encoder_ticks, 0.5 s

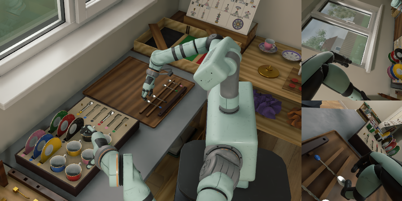R joints 4 93 -20 96 148 -60 -67, 389 -444 43, 0 0 -100, 40 92 1, 11, tips 14 23 91, 14 56 92, 5 36 62. L joints 33 85 22 109 137 -72 -16, 471 309 451, 59 -26 -77, -30 81 -50, 81, tips 13 10 103, 18 -89 104, 3 -90 105. Torso joints 195. Camera 241 1026 1259, 7 -77 -64, -99 -15 7
2096,3105,1826,3141,3733,1370,1284,11,14,23,91,14,56,92,5,36,62,2426,3018,2302,3283,3611,1226,1865,81,13,10,103,18,-89,104,3,-90,105,195

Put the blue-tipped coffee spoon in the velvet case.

2111,3062,1804,3116,3699,1368,1277,11,14,22,91,14,56,92,5,36,62,2426,3018,2302,3283,3611,1225,1865,81,13,10,103,18,-89,104,3,-89,105,195
